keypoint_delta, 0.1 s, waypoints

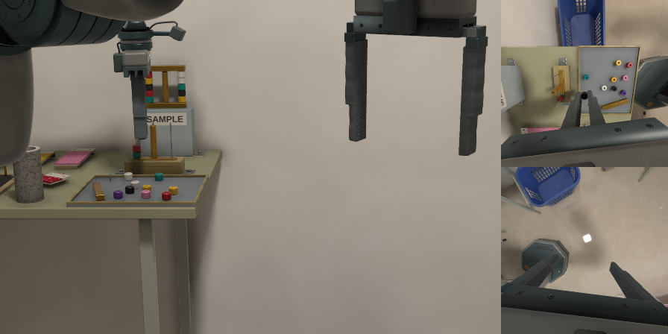R 181 207 947, 0 100 0, 80 0 -60, 128. L -228 338 1649, 0 100 0, 7 0 -100, 16. Camera 1244, -1 25 97, 100 2 0

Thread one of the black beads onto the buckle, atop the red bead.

R500500500 L482467562496499506502499494
